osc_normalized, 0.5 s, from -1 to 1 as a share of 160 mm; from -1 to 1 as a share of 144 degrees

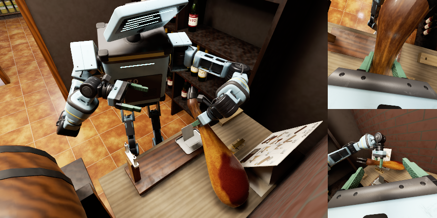R 379 -18 461, 38 91 -15, 92 -39 -2, 110. L 412 239 289, -44 -23 -87, -41 91 -4, 47. Base. Camera 930 -64 942, -69 17 -70, 24 97 1

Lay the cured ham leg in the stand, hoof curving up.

[0.000, 0.000, 0.000, 0.000, 0.000, 0.000, -1.00, 0.148, -0.305, 0.000, 0.000, -0.001, -0.021, 0.32, -0.095, 0.172, 0.020]
